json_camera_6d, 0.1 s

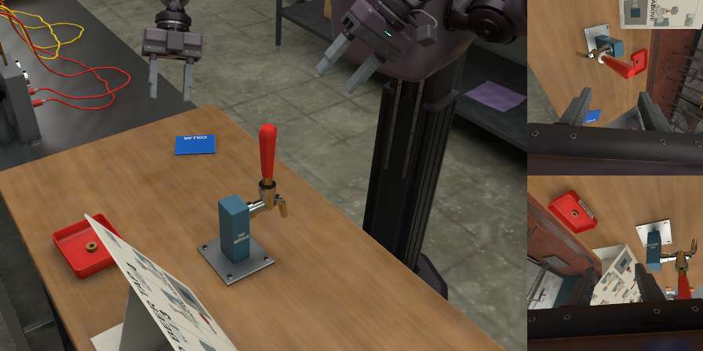R -181 -158 1102, -5 100 -1, 95 5 31, 52. L 125 -167 953, -61 69 39, -73 -30 -61, 62. Base. Camera 812, 0 -79 -61
{"right": {"position": [-0.181, -0.158, 1.102], "rotation": [-0.308, -0.003, 0.951, 0.950, 0.049, 0.308], "gripper": 0.052}, "left": {"position": [0.125, -0.167, 0.953], "rotation": [0.305, 0.653, -0.693, -0.732, -0.304, -0.609], "gripper": 0.062}, "base": [0.000, 0.000, 0.000]}

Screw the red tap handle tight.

{"right": {"position": [-0.182, -0.158, 1.102], "rotation": [-0.307, -0.002, 0.952, 0.950, 0.049, 0.307], "gripper": 0.052}, "left": {"position": [0.126, -0.168, 0.952], "rotation": [0.305, 0.653, -0.693, -0.732, -0.304, -0.609], "gripper": 0.062}, "base": [0.000, 0.000, 0.000]}
